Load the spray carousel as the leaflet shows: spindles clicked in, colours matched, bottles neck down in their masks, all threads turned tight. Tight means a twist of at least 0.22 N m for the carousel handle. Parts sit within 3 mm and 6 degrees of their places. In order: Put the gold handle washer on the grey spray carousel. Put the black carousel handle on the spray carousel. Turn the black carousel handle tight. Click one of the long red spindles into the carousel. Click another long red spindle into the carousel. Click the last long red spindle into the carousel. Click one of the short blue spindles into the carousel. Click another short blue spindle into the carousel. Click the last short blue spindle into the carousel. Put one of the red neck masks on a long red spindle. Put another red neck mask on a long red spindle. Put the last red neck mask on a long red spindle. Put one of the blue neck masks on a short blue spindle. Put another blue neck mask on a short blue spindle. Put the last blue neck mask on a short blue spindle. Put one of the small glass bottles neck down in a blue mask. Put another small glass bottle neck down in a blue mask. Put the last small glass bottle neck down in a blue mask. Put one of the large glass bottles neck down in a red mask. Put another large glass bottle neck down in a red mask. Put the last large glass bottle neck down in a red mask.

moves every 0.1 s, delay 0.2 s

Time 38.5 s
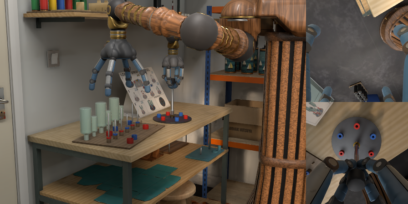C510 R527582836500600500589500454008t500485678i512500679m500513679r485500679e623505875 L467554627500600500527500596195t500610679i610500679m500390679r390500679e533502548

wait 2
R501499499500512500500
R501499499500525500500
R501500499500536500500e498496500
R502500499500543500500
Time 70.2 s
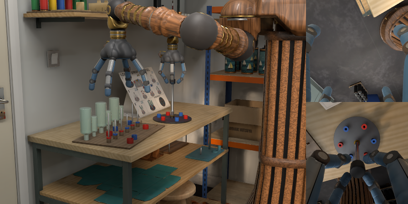C510 R526575835501600500600499491043t500469679i532500679m500532679r468500678e621513876 L467554627500600500527500596195t500610679i610500679m500390679r390500679e533501548

Rt500505500i495500500m500495500r504500500
Rt500505500i496500500m500495500r504500500
Rt500505500i495500500m500495500r504500500
Rt500499500i501500500m500495500r504500500
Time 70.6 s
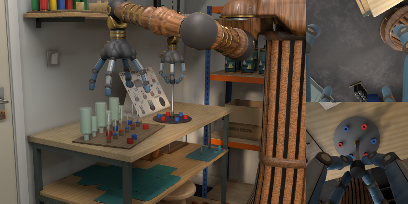C510 R526575835501600500600499491032t500475679i527500679m500526679r472500678e622513876 L467554627500600500527500596195t500610679i610500679m500390679r390500679e533501548

Rt500499499m500500499r504500500
Ri501500499m500500499r504500500
Rr505500500
Rt500505498i493500497m500492497r505500497
Rt500510496i486500494m500485493r511500493
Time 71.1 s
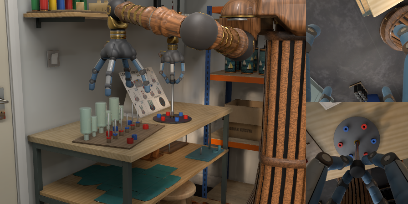C510 R526575835501600500600499491029t500475678i527500679m500525679r477500679e621513876 L467554627500600500527500596195t500610679i610500679m500390679r390500679e533501548

Rt500513493i480500490m500479489r517500489
Rt500512494m500480490
R501499500500503501500i482500491r517500491
R501499500500513501500r516499491
R501499500500525500500
R501499500500536500500t500512494i481501491m500480490r517500491e499494500
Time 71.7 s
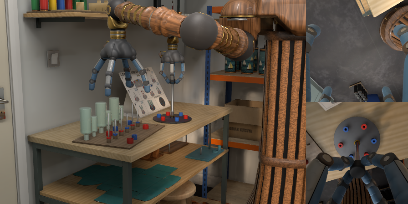C510 R526575835500600500599500483027t500476678i526500678m500523678r478500678e622513876 L467554627500600500527500596195t500610679i610500679m500390679r390500679e533501548

R501499500500543500500t500515492i478501488m500477487r521500488
R501499500500546500500t500517491i475501486m500474485r523500486e500492500
R502499500500547500500m501474485
R502499500500547500500
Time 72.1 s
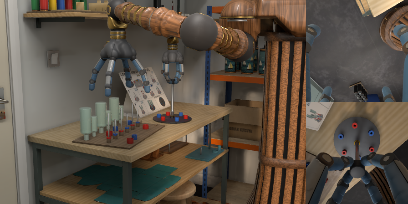C510 R526575835500600500571500429027t500476678i525500678m499523678r478500678e622510876 L467554627500600500527500596195t500610679i610500679m500390679r390500679e533502548

R502499499500547500500i476500486e500494500
R502499499500546500500
R502499499500546500500e500493500
R502499499500547500500
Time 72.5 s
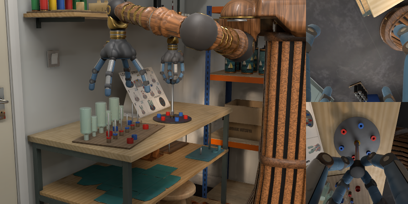C510 R526575835500600500507500400027t500476678i525499678m499523678r478500678e622508875 L467554627500600500527500596195t500610679i610500679m500390679r390500679e533502548

R502499499500547500500e500493500
R502499499500546501500
R502499498500546500500e501491500
R502499498499546500500
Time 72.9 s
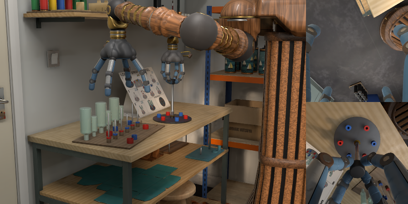C510 R526575835500600500440500420027t500476678i525499678m499523678r478500678e623505875 L467554627500600500527500596195t500610679i610500679m500390679r390500679e533501548

R502499498500546500500e498490499
R502499498500547500500
R502499498500547500500e498491499
R502499498499546500500
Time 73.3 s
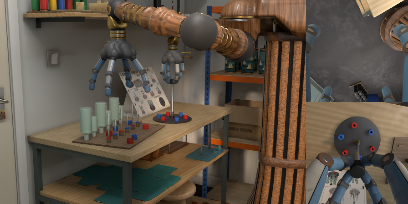C510 R526575836500600500402500479027t500476678i525500678m499523678r478500678e623500875 L467554627500600500527500596195t500610679i610500679m500390679r390500679e533502548

R502499497500546500500e497491499
R501499497500547500500t499517490m502474485r523500487
R501499497500546501500e497489498
R501499498500546501500
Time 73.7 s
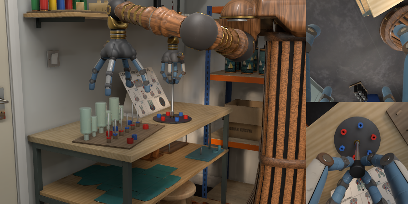C510 R526575836500600501412500548027t500476678i525500678m499523678r478500678e623497874 L467553627500600500527500596195t500610679i610500679m500390679r390500679e533501548

R501499498500546500500e496489498
R500499498499547500500
R500499498500547501500
R500499498500546501500e498489498
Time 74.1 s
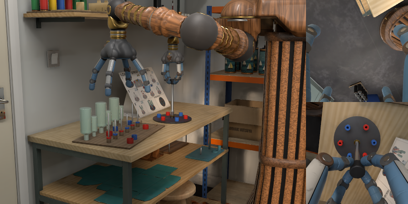C510 R527575835500600501465500594027t500477678i525500678m499523678r478500678e623492873 L467554627500600500527500596195t500610679i610500679m500390679r390500679e533502548

R500499498500546500500
R500499498500541500500e496489498
R500499499500533501500
R500499499500520501500
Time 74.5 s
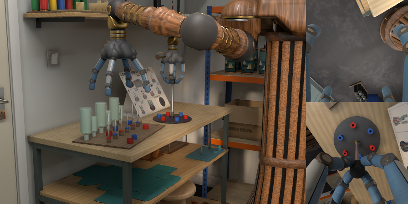C510 R527575835501600501531499595027t500477678i525500678m499523678r478500678e622487872 L467554627500600500527500596195t500610679i610500679m500390679r390500679e533501548

R500499499499508500500
Rt499517491i476499487m503474485r522500488
hold
Rt499515492i478499488m503476486r520500489
